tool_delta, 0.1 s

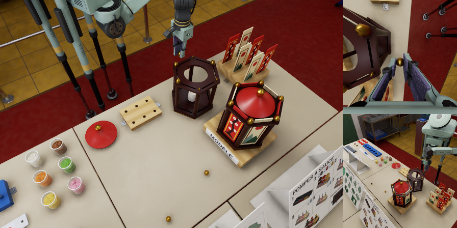R 52 710 795, 0 100 -1, -59 1 81, 17. Base. Camera 902, 1 84 55, 100 -2 0

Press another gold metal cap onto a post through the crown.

R494481454500500500483
